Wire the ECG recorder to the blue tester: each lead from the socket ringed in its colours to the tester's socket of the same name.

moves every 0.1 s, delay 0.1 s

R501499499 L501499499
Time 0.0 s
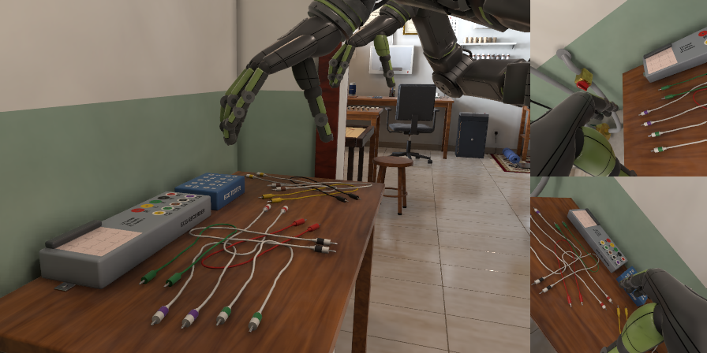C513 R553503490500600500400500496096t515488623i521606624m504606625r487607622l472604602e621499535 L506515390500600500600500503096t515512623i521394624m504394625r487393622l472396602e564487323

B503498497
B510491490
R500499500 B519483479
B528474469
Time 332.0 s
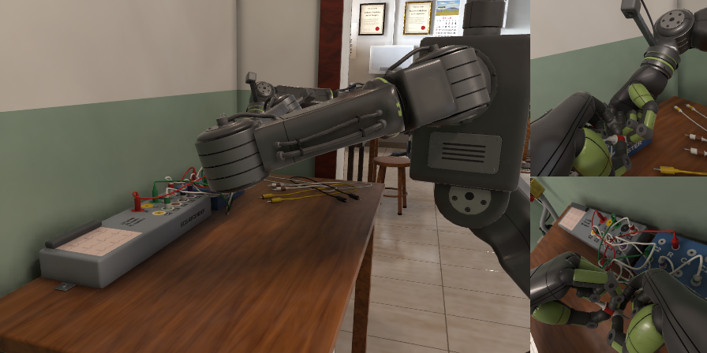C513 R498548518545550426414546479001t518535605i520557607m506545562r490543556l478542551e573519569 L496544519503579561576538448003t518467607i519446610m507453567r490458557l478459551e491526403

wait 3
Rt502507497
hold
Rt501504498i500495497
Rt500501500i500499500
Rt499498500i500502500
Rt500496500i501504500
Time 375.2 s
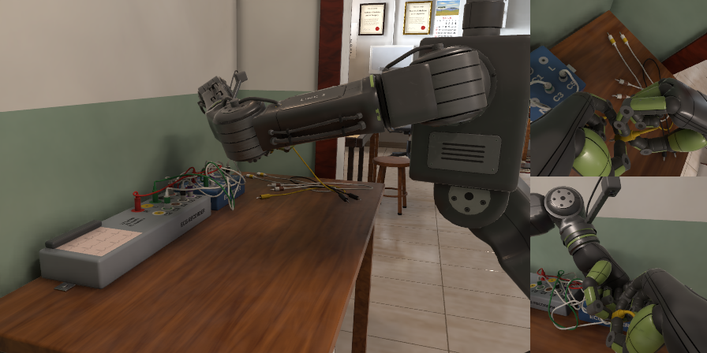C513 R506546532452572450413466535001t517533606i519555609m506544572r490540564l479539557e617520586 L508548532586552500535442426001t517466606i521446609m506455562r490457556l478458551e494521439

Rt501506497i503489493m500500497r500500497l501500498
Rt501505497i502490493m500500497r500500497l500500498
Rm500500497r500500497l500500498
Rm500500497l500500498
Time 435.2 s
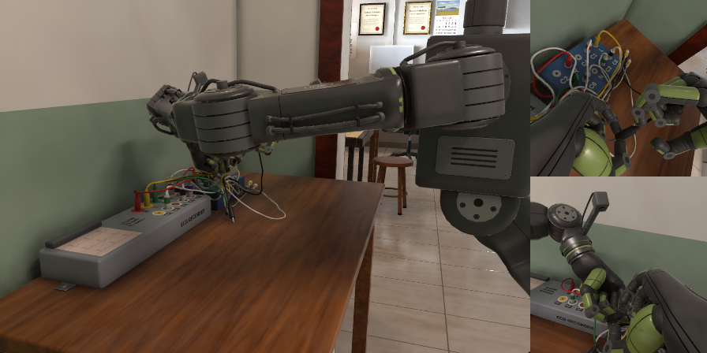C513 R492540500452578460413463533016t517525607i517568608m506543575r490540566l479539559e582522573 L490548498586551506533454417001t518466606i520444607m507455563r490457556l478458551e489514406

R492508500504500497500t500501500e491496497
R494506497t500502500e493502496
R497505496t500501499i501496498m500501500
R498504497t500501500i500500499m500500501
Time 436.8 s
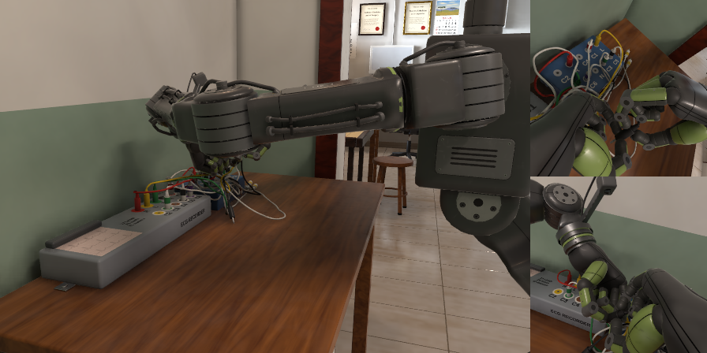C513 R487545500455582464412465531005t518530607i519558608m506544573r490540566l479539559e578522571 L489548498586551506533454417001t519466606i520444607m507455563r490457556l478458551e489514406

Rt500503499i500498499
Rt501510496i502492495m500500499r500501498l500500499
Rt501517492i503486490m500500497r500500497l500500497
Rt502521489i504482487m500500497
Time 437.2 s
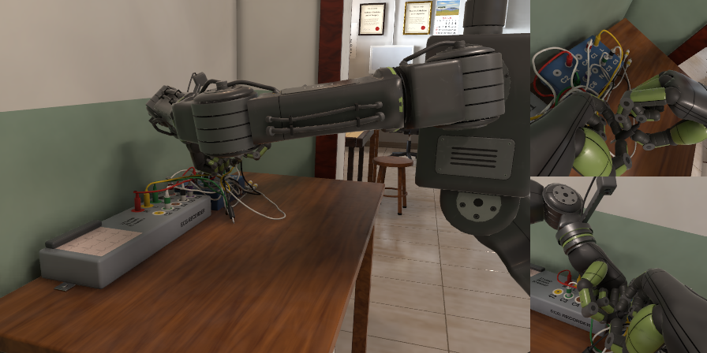C513 R487545500455582464412465531003t518532606i519555608m507544572r490540566l479539559e578522571 L489548498586551506533454417001t519466607i520445607m507455563r490457556l478458551e489514406

Rt502521488i503482487m500500497r500500497l501500497
Ri504481487m500500497r500500497
Rm500500497l501501498
R500500499m500500497r500500497l500500498
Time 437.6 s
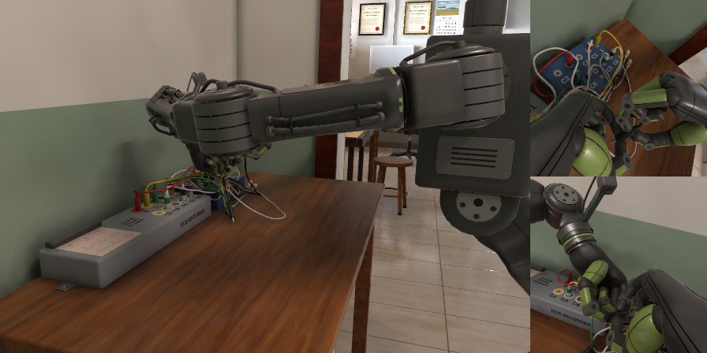C513 R487545500455582464412465531001t518533607i519555608m507544568r490540562l479540555e578522571 L489548498586551506533454417001t519466607i520444607m507455563r490457556l478458551e489514406

hold
Rt502521487m500500497r500501497l500500498
hold
hold
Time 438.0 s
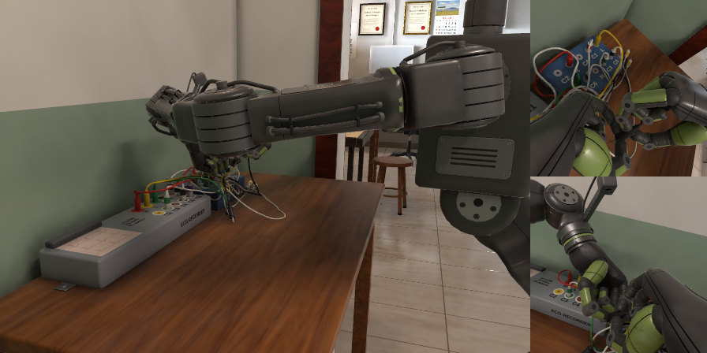C513 R487545500455582464412465531001t518533607i519555608m507544565r490540559l479540553e578522571 L489548498586551506533454417001t519466606i520444607m507455563r490457556l478458551e489514406

Ri505480486m500501499r500501499l500501499
hold
L501499499
Rr499501499l500501499
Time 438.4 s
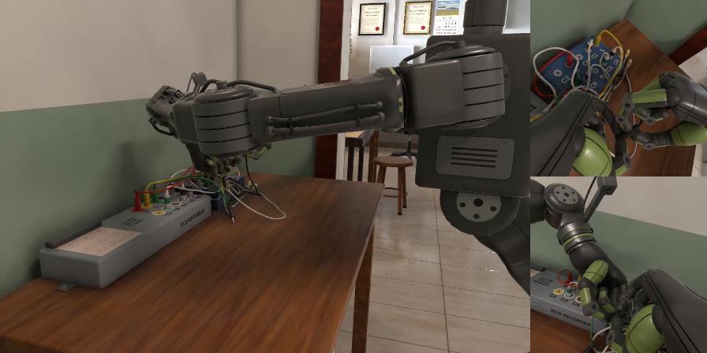C513 R487545500455582464412465531002t518533607i519555609m507545563r490541557l478541552e578522571 L489548498586551506533454417001t519466606i520444607m507455563r490457556l478458551e489514406

hold
hold
L501499499
hold
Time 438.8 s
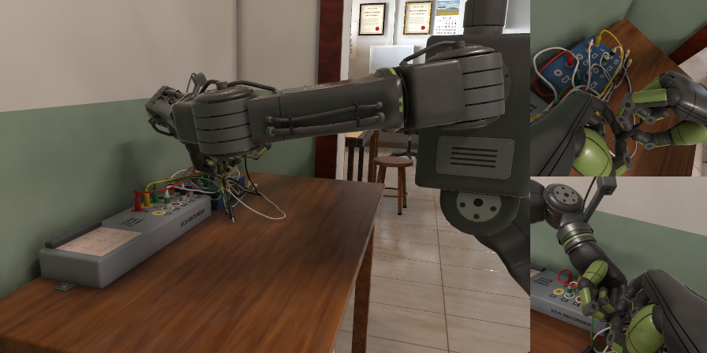C513 R487545499455582464412465531002t518533607i519555609m507545563r490542556l478542551e578522571 L489548498586551506533454417001t519466606i520444607m507455563r490457556l478458551e489514406

hold
Lt501491495
Lt501493497i500506497
Lt501498499i500502499
Lt500501500i500499500
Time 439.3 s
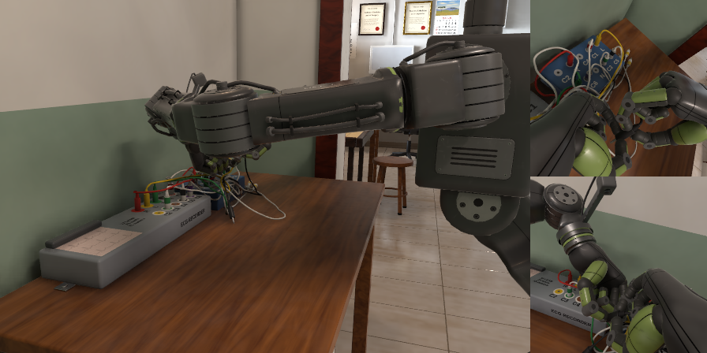C513 R487545499455582464412465531002t518533607i519555609m507545563r490542556l478542551e578522571 L489548498586551506533454417001t519466606i519444607m507455563r490457556l478458551e489514406

Lt500504500i500497500
Lt500505500i500496500
Lt499508500i499490500m500501505r500502503l500502504
Lt499504500m500502507r500503504l500501503
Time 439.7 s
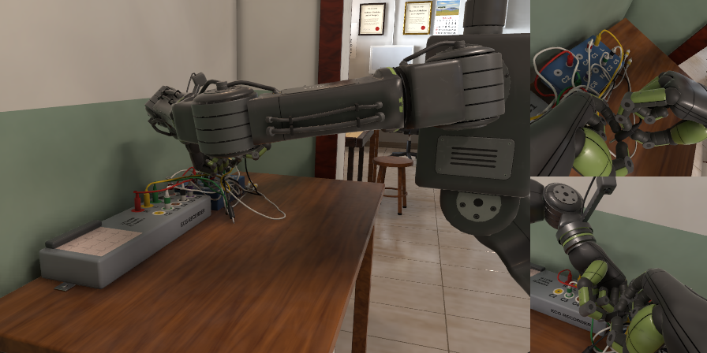C513 R487545499455582464412465531001t517534607i519555609m507545563r490542556l478542551e578522571 L489548498586551506533454417008t519471606i519440608m507455563r490457556l478458551e489514406

Lt499501500i499495500m500502508r500501505l501502506
Lt499499500i499499500m500500506r500501503l500500503
Ll500500503
Lm500499502r500500502l500500502
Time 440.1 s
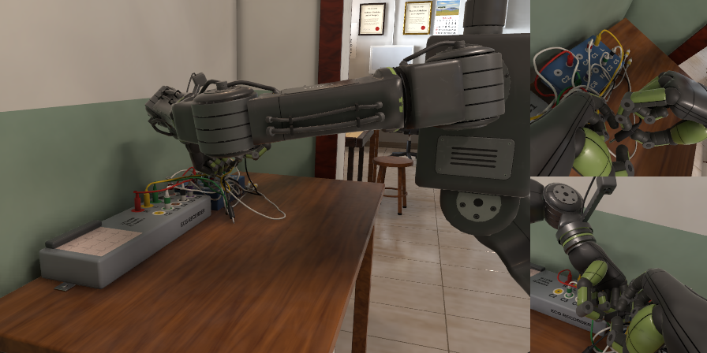C513 R487545499455582464412465531001t517534607i519555609m507545563r490542556l478542551e577522571 L489548498586551506533454417013t518473607i518433608m507457572r490459562l478460556e489514406

L499497500r500500502
L497495500r500500502
L491493498r500500502l501500501
R501499500501499499500 L486492493499500502500r500500502
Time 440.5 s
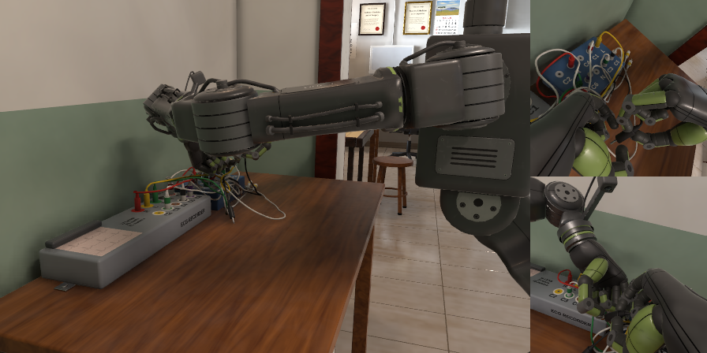C513 R487545499455582464412465531001t517534607i519555609m507545563r490542556l478542551e577522571 L488547498586551506533454417013t517473606i518433608m507456574r490460564l478460558e489514407

R499497503503498498500 L485488486498499508500r500500502
R496494508505497497500 L489485478497497514500l500501501
R492491515510494495500 L498484470496495521500
R488488522515491492500 L506483465495494526500
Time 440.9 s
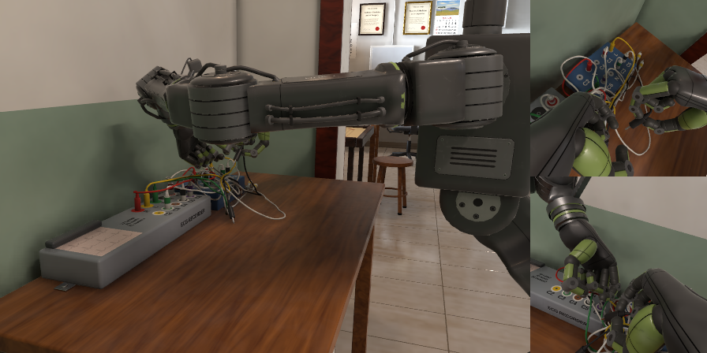C513 R486544502459585467409466525001t517534607i519555609m507545563r490542556l478542551e577519571 L482543491577563506542457420013t517473606i518433608m507456574r490460566l479461559e489509402

R485486528519488490500 L511482462495494528500
R483486532521486489500 L513483462495494529500e512468453
R482492535521486489500 L514484462494494530500e514471460
R482500535520487489500 L514484463494494529500
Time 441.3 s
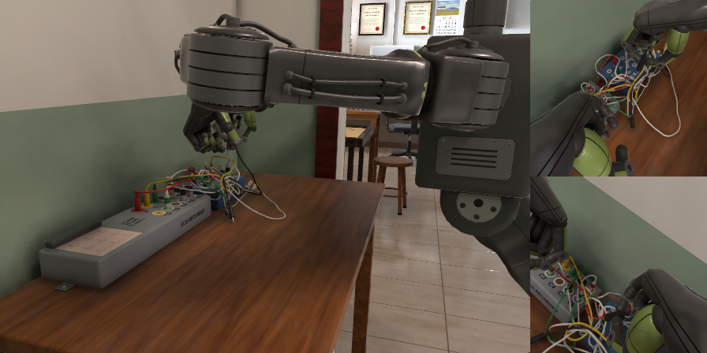C513 R479540516477597487403477500001t517534607i519555609m507545563r490542556l478542551e574504572 L485537475543590507565475428013t517473606i518433608m507456574r490460566l479461560e492496380

R484509533518489491500 L513486466494495526500
R486517530515491493500 L511489471495496523500
R490519523511493495500 L508492480496497517500
R493517515507495497500 L506495487497498510500
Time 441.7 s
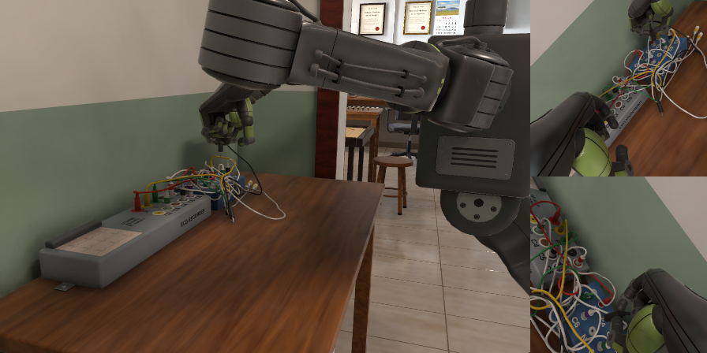C513 R473545530490599509402492481001t517534607i519555609m507545563r490542556l478542551e569498568 L488532461506600502576497435013t517473606i518433608m507456574r490460566l479461560e498489367

R497512508504498498500 L504497494498499504500
R500507503
R501502500
R501500500 L501499500
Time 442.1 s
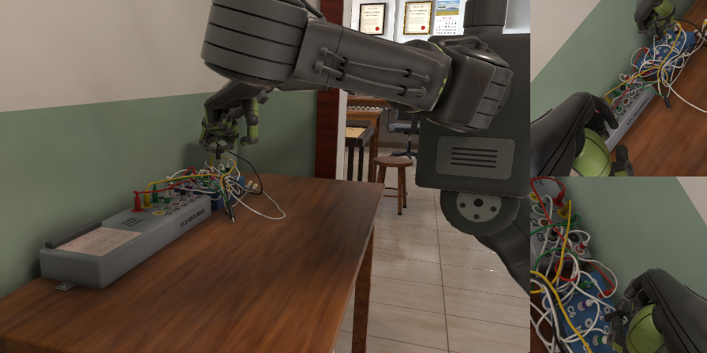C513 R471550533493599513403496477001t517534607i519555609m507545563r490542556l478542551e567500567 L489532459500600500577500436013t517473606i518433608m507456574r490460566l479461560e499488366

hold
hold
Rt503519488i505481486r500501499
Rt502515491i503485490m500500499
Rt501510494i502489493l500500499 L502500500
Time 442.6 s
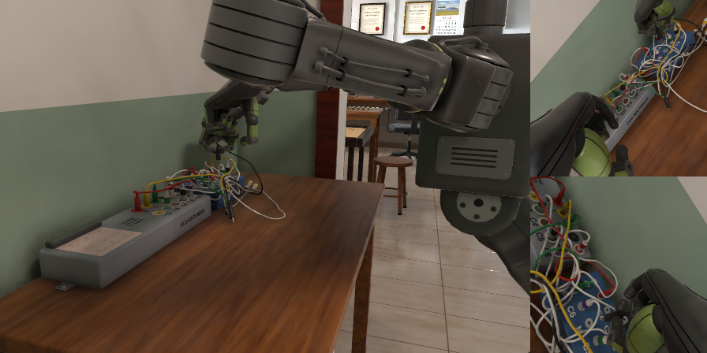C513 R471550533492599513403495478001t518534607i519555609m507545563r490542556l478542551e567500567 L489532459501600500577499436013t517473606i518433608m507456574r490460566l479461560e499488366

hold
Rt501511494r500501500
Rt502511494i497489493
hold
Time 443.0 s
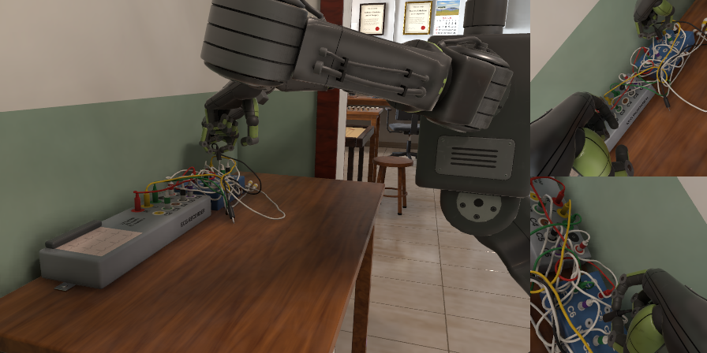C513 R471550533492599513403495478001t516534607i525554609m507545562r490543555l478542550e567500567 L489532459501600500577499436013t517473606i518433608m507456574r490460566l479461560e499488366

R501499500501500501500
R501500501501500503500
R501501501502500505500
R500503502503500508500t501512493i503488492m500500501l501500501e506502504
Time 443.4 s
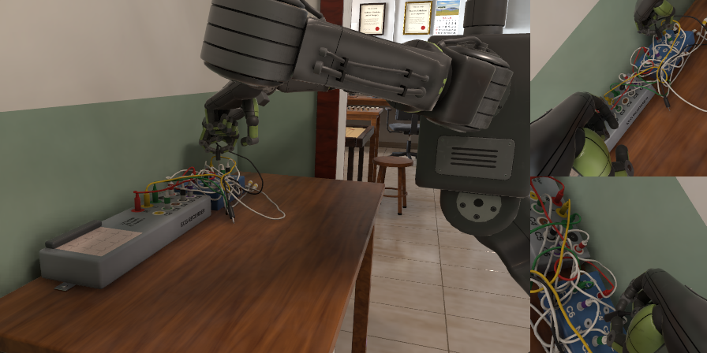C513 R471550534489598514403493478002t517534607i518555609m507545562r490543555l478542550e568500567 L489532459501600500577499436013t517473606i518433608m507456574r490460566l479461560e499488366

R500505502504500510500i503487492
R500508502504500508500t501513493
R501511501503500506500 L501498501500500501500
R501514500i503486491
